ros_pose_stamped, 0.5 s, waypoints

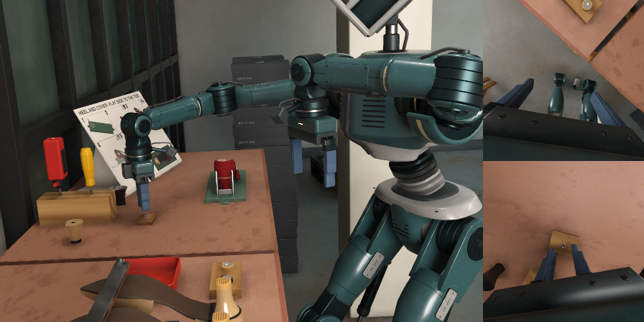R 596 -285 49, 0 0 -100, 5 100 0, 30. L 354 153 190, -1 0 -100, 0 -100 0, 110. Base. Camera 941 1092 503, -40 -88 -25, -90 43 -5
right_pose: {position: {x: 0.5963, y: -0.2854, z: 0.0488}, orientation: {x: 0.024, y: 1.000, z: -0.002, w: 0.001}}
right_gripper: {position: 0.0302}
left_pose: {position: {x: 0.3536, y: 0.1527, z: 0.1903}, orientation: {x: 1.000, y: 0.000, z: -0.004, w: 0.001}}
left_gripper: {position: 0.1100}
base: {forward: 0.0000, left: 0.0000, turn_left: 0.000}

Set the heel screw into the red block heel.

right_pose: {position: {x: 0.5959, y: -0.2851, z: 0.0246}, orientation: {x: 0.027, y: 1.000, z: -0.002, w: 0.004}}
right_gripper: {position: 0.0182}
base: {forward: 0.0001, left: 0.0000, turn_left: 0.000}
